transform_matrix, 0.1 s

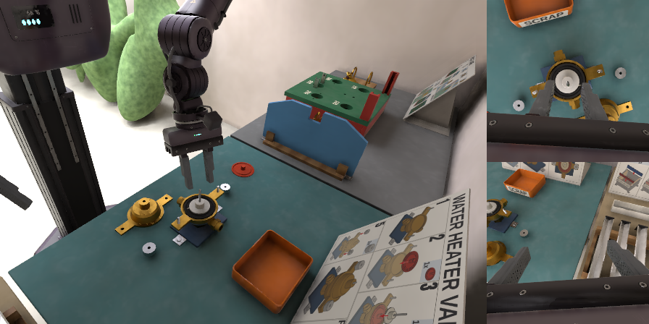R 385 -271 193, 74 30 -60, 42 -91 5, 110. L 488 55 141, 30 -12 -95, -37 -93 0, 38. Base. Camera 799 -279 548, -42 68 -61, 80 59 11
right matrix: 0.531 0.418 0.737 0.385 0.292 -0.907 0.303 -0.271 0.795 0.055 -0.604 0.193; gripper: 0.110
left matrix: 0.878 -0.373 0.300 0.488 -0.353 -0.928 -0.121 0.055 0.323 0.000 -0.946 0.141; gripper: 0.038
base: 0.000 0.000 0.000

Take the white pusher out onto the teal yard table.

right matrix: 0.531 0.418 0.737 0.385 0.294 -0.907 0.302 -0.270 0.795 0.056 -0.604 0.194
left matrix: 0.878 -0.373 0.300 0.489 -0.353 -0.928 -0.121 0.055 0.324 0.000 -0.946 0.129
